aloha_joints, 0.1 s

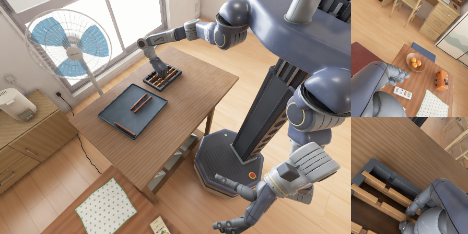R joints 81 68 -91 47 94 -106 -147, 302 -524 21, 0 0 -100, -44 90 0, 0, tips 16 36 125, 16 56 126, 6 44 67, -10 41 59, -21 40 54. L joints 77 31 -38 140 43 -103 91, 404 299 306, 67 -55 -50, -46 -84 30, 96, tips 15 12 123, 21 -106 124, 4 -106 125, -13 -107 122, -28 -104 102. Torso joints 538. Base. Camera 514 338 815, -17 -54 -82, -93 37 -5
[1.351, 0.539, -0.671, 2.452, 0.753, -1.795, 1.586, 1.00, 0.015, 0.012, 0.123, 0.021, -0.106, 0.124, 0.004, -0.106, 0.125, -0.013, -0.107, 0.122, -0.028, -0.104, 0.102, 1.408, 1.182, -1.595, 0.827, 1.643, -1.843, -2.565, 0.00, 0.016, 0.036, 0.125, 0.016, 0.056, 0.126, 0.006, 0.044, 0.067, -0.010, 0.041, 0.059, -0.021, 0.040, 0.054, 0.538, 0.000, 0.000, 0.000]

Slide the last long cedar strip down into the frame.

[1.351, 0.539, -0.671, 2.452, 0.753, -1.795, 1.586, 1.00, 0.015, 0.012, 0.123, 0.021, -0.106, 0.124, 0.004, -0.106, 0.125, -0.013, -0.107, 0.122, -0.028, -0.104, 0.102, 1.408, 1.182, -1.595, 0.827, 1.643, -1.843, -2.565, 0.00, 0.016, 0.034, 0.125, 0.016, 0.058, 0.126, 0.006, 0.044, 0.066, -0.010, 0.041, 0.060, -0.021, 0.040, 0.054, 0.538, 0.000, 0.000, 0.000]
